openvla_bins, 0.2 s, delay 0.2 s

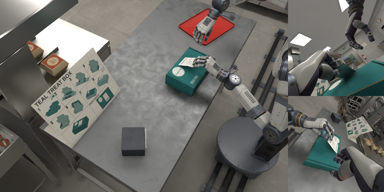R 342 -318 1468, 0 58 81, -75 54 -38, 31, tips 15 24 125, 21 70 125, 4 70 126, -12 71 122, -28 72 109. L 293 -191 1408, -75 -16 64, 35 72 60, 0, tips 15 -41 123, 21 -51 126, 4 -52 125, -12 -49 121, -28 -49 109. Base. Camera 2010, 0 -58 -81

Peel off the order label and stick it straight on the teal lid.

102 148 113 128 119 116 81 128 128 128 128 128 128 128 128 128 128 128 128 128 128 128 132 134 132 128 128 128 2 128 128 128 128 128 128 128 128 128 128 128 128 128 128 128 128 128 128
